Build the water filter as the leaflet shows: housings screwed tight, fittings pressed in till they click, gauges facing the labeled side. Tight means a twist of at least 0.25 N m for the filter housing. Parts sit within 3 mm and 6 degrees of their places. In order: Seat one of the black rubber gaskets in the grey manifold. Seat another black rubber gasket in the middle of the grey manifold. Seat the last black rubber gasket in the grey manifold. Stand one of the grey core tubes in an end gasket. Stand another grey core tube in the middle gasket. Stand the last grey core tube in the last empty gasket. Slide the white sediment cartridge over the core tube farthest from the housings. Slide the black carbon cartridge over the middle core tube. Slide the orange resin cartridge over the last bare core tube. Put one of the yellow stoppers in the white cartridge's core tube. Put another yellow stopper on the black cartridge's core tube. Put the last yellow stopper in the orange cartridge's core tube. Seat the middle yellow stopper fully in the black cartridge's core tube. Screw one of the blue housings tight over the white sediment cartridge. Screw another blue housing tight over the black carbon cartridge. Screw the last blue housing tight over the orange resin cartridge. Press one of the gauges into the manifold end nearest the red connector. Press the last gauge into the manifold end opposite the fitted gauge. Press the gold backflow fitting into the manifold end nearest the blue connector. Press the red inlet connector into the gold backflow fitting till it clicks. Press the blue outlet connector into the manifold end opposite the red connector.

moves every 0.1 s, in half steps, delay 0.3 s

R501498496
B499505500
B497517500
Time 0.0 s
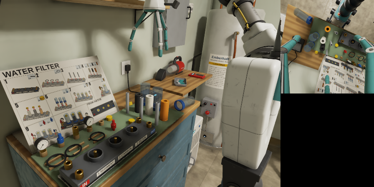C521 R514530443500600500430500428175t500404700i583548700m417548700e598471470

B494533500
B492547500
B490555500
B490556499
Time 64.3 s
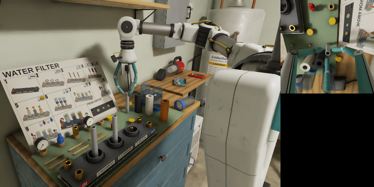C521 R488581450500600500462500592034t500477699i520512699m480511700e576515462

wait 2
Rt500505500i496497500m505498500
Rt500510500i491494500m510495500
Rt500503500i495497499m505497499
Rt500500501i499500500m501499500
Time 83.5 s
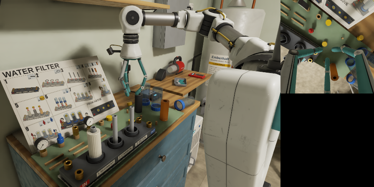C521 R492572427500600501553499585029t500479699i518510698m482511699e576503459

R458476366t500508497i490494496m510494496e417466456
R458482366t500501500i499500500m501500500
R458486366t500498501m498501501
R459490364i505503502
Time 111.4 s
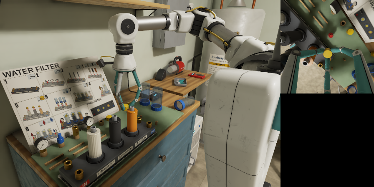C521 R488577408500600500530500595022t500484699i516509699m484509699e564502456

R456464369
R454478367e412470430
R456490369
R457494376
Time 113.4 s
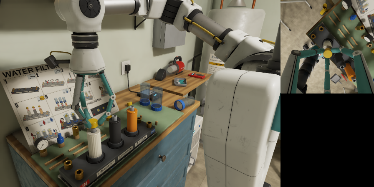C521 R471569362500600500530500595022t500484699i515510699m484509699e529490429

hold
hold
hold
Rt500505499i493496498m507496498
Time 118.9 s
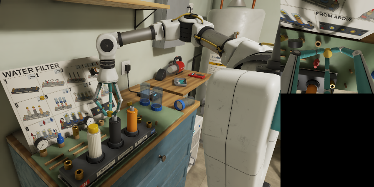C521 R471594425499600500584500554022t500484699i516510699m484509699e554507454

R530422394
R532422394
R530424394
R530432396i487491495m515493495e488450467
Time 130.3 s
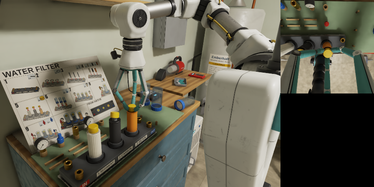C521 R496573396499600507592498539022t500484699i516510699m485509699e563487449

Rt500499500i500500501m500500501
Ri501500500m499500500
Rt500498500i501501500m499500500
Rt500498500i502501499m498501499
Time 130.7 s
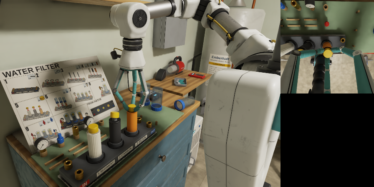C521 R496573396499600507592499539022t500484699i516510699m485509699e563487449

Rt500497500
Rt500493500i505503500m494503500
Ri504502500
hold
Rt500498500
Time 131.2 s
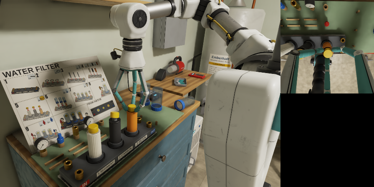C521 R496573396499600507592499539029t500480699i519511699m482510699e563487449

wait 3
R501494496
R499484494
R496468491
R486456479498500500500e496480487
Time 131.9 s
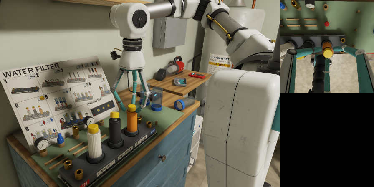C521 R496573396499600507592499539040t500473699i523513699m478513700e563487449

R475450463496500499500
R458454441494500499500
R447464425492500498500
R444478422492500498500
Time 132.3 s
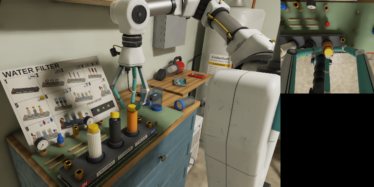C521 R496569395499600506592499539040t500473699i523513699m478513700e563486448

R452490432492500498500
R467494451
R481498472
R492498486
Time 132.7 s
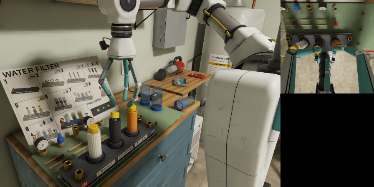C521 R488563385500600503592499539040t500473699i523513699m478513700e554482442

hold
hold
hold
R500500498500492500500t500504500i496498500m505497500
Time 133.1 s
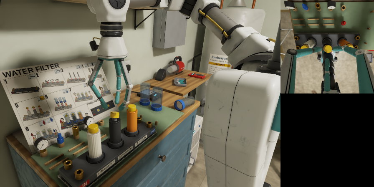C521 R484563379500600500592500539040t500473699i523513699m478513700e549483439

R502502498500478500500
R502502500500466500500t500504500m505497500e502510509
R502504500500458500500t500504500i497498500m505497500
R500504500500454500500t500504500i497498500m505497500
R500504498500452500500t500504500i497498500m505497499
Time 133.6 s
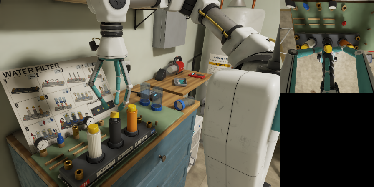C521 R484563379500600500591500542033t500477699i520512699m481511700e549483440

R500504498500452500500t500504500i497498500m505497499
R502504498500454500500t500504500i497498500m504498500
R502506498500462500500t500504500i497498500m503498500
R500508498500474500500t500504500i497498500m503499500
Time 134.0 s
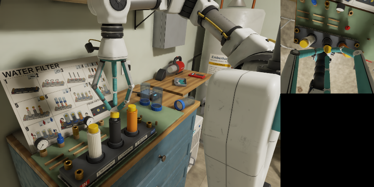C521 R484564380500600500578500563022t500481699i517510699m487507700e548485441

R500510498t500504500i497498500m502499500
R501512496t500504500i497498500
R501512496t500503500i497498500
R499512496t500502500i497498500
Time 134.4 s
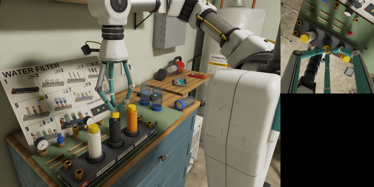C521 R484565380500600500562500579013t500487699i513507699m491505699e547488442

R498510498t500502499i498499499m503498499
R498510498t500506498i493496497m508495497
R500510498t500510496i489494495m513492494
R501512496t500509497i489494496m512493495
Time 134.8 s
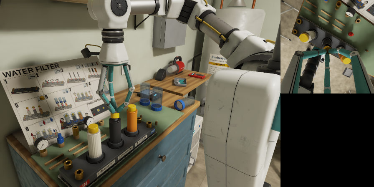C521 R484567380500600499560500580006t500491699i509505699m493504699e547490443

Rt500497501i503502502m498501501
R501500496t500500501i499500500m502499499
R501494496t500502500i496498499m504497499
Rt500508497i490495496m510494496
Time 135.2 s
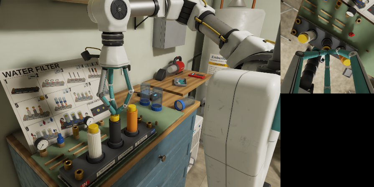C521 R484569380500600500560500580000t500494698i505503697m496502698e546490443

Rt500498500i501501501m497501501
Rt500498501
hold
hold
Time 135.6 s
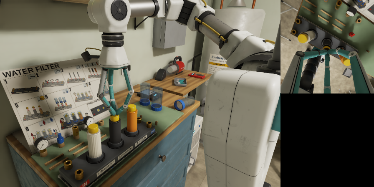C521 R484569380500600500560500580000t500494699i505503698m496502698e546491443

hold
Rt500496500i504502500m496503500
R501496496t500490500i509505500m491505500
R501494496t500485500i513507500m487508500
R500492498t500483500i515509500m486508500
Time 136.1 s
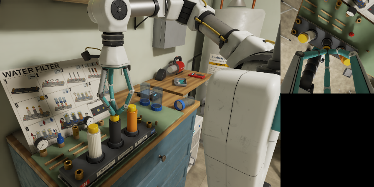C521 R484569380500600500560500580004t500492699i507504699m493504699e546490443

R506484509500494500500t500483500i515509500m485509500
R514476525500488500500t500484500i515509500m485509500
R526478554500476500500t500484500i515509500m485509500
R540484581500466500500t500489500
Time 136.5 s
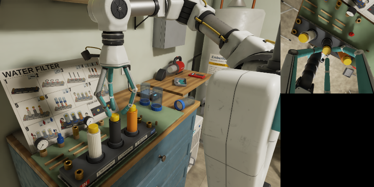C521 R484568380500600500560500580040t500473700i523513699m478513699e547490443

R550492603500458500500
R556496614500452500500m498501500e603538556
R559498619502450500500
R559500619502448500500
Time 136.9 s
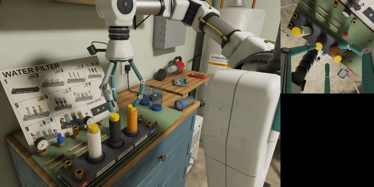C521 R489565389500600499549501587078t500455700i539523699m461523699e553492447

R559504619502448498500
R558508621502448498500
R558512621502448498500e607544527
R559514619502448500500e604546520
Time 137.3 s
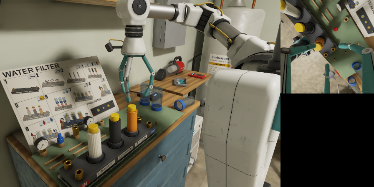C521 R498565408499600499523501597079t500454700i540523699m460523699e570498456

R559516619502448500500e601542513
R559516619502448500500e596542508
R558516621500448498500e593542505
R559516619500448498500e584534500
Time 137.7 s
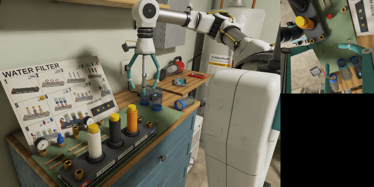C521 R507567428499600500495500600079t500454700i540523699m460523699e587506461

R555516616502450498500
R552516610502454500500
R544516590502462500500
R534514568502470500500
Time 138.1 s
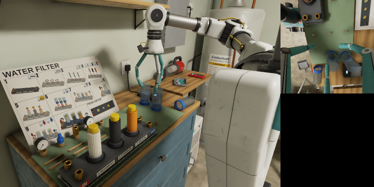C521 R517570448500600499467501594079t500454700i540523699m460523699e602512462

R521510539
R509504516502490498500
hold
hold
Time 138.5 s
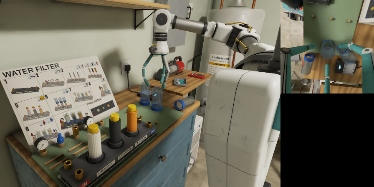C521 R524573463499600499448500585079t500454700i540523699m460523699e611516461

hold
R499508496t500503500i498498500m502499500
R499518494t500505500i496497500m504498500
R499528494t500505500
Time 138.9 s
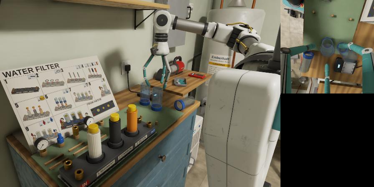C521 R525574464500600500445500584079t500454700i540523699m460523699e612517461

R499532494t500505500i496498500m504498500
R501530496t500505500i496498500m504497500
R501526496t500505500i496498500m504497500
Rt500505500i496498500m504498500
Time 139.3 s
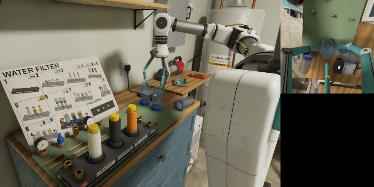C521 R524577464500600500445500584071t500459700i536521699m464521699e612518461

Rt500505500i496498500m504498500
Rt500505500i496498500m504498500
Rt500505500i496498500m504498500
Rt500505500i496498500m504498500
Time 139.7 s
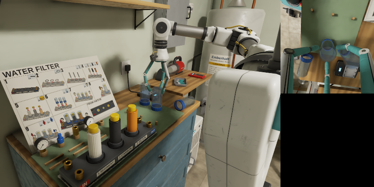C521 R525581464500600500445500584059t500465700i532518699m468518699e612519461

Rt500501500i499500500m501499500
R498498498t500506498i493496498m508495498
R499496496t500511496i486492496m514491496
R496478489500498500500t500514496i482489495m518489495
R490458476500494500500m518490495
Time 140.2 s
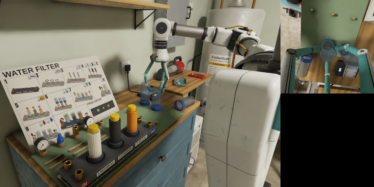C521 R525581464500600500445500584052t500470700i529517699m471517700e612520461

R475438450500484500500
R460428423500476500500e459464502
R448424400500468500500e445454502
R444422389500464500500e431450499
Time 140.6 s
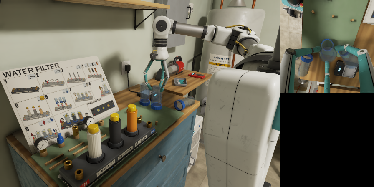C521 R524578462500600500444500583049t500472699i528516699m472516699e612519461

R443422383500464500500
R443422383500464500500
R441422383500464500500
R441422383500462500500
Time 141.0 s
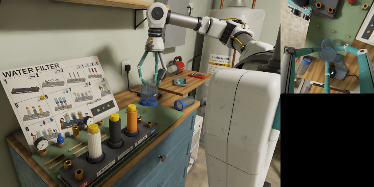C521 R516567447500600500431500572049t500472699i528516699m472516699e603512462

R441422383500462500500e410448479
R443424385500462500500
R443426383498462500500
R441432381498462500500
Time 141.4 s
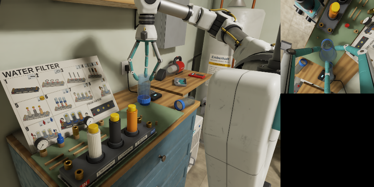C521 R506554429500600500417500556049t500472699i528516699m472516699e588504460

R438452376498460500500e402462459
R435470372500460500500e399468454
R434486367500458502500e396474448
R434494367500458502500e393482443
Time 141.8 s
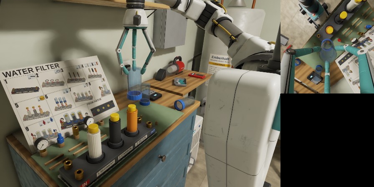C521 R497543411500600500407500538049t500472699i528516699m472516699e572495455

R434498365500456502500e394486437
R434498367500456500500e395488431
R434498367500458500500e398490426
R437498374500460500500e405494423
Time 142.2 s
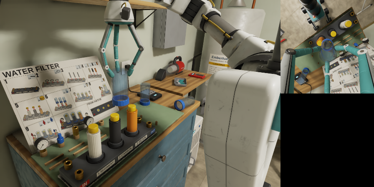C521 R486541391500600500401500516049t500472699i528516699m472516699e554490447

R447502392500466502500e425498435
R461506417500474502500t500512498i482491496m519491495
R477506451498484502500
R490502476
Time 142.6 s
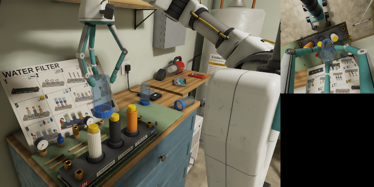C521 R475541370501600500400501492049t500472699i528516699m472516699e536488434

hold
R501498496
hold
hold
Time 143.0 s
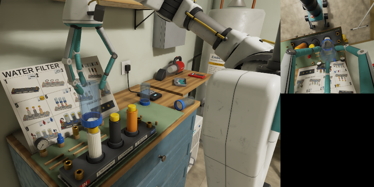C521 R471542362500600500401500483049t500472699i528517699m473517699e529488427

R501506496
R503516494
R503536494
R503554496
R500572498
